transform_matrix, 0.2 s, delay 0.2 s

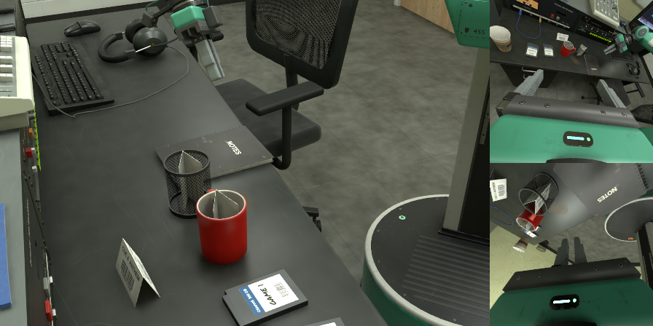R 494 -492 943, 23 48 -84, -92 -17 -35, 12. L 535 29 1138, 33 -77 -55, -79 -54 28, 110. Camera 1355 2 1385, -75 -38 -54, -44 90 -4
right matrix: 0.308 -0.923 0.232 0.494 -0.860 -0.166 0.483 -0.492 -0.407 -0.348 -0.845 0.943; gripper: 0.012
left matrix: 0.515 -0.793 0.325 0.535 -0.344 -0.539 -0.769 0.029 0.785 0.285 -0.550 1.138; gripper: 0.110

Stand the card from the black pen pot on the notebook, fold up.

right matrix: -0.244 -0.912 0.329 0.580 -0.620 0.408 0.670 -0.532 -0.745 -0.041 -0.665 0.913
left matrix: 0.515 -0.793 0.325 0.536 -0.343 -0.538 -0.770 0.028 0.786 0.285 -0.549 1.138
